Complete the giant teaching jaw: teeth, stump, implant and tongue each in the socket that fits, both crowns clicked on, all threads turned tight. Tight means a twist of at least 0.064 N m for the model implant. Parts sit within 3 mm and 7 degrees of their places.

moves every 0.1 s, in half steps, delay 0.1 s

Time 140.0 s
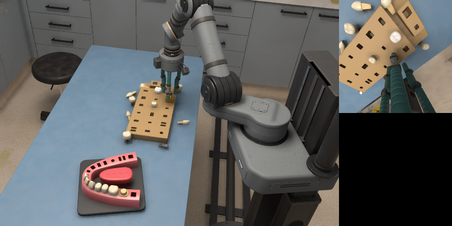C540 R514736566500600500513500599042e531617530

R500534500
R499522503
R500510500500500500460
R500504500500500500460
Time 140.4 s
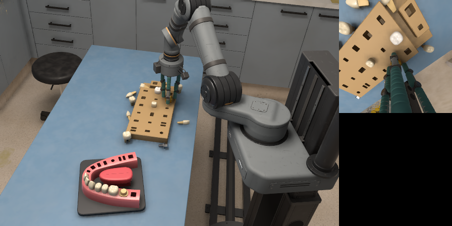C540 R514741566500600500512500599042e530620533

R500500500500500500460
R500500500
hold
hold
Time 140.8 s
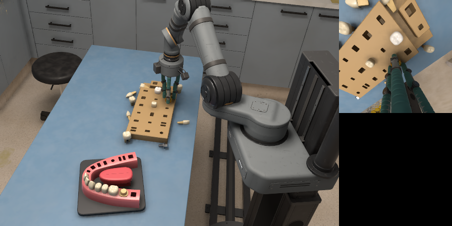C540 R515742566500600500512500599032e530620533

hold
hold
R500494500
R500482500
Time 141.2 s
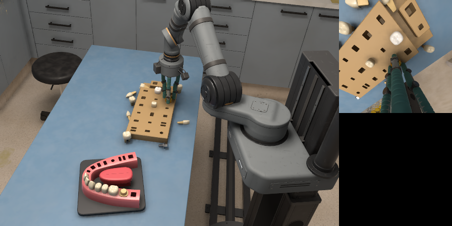C540 R515741566500600499512500599032e530620533

R497472485500490500500
R490464459500474500500
R480464427500464500500
R473470402499458498500
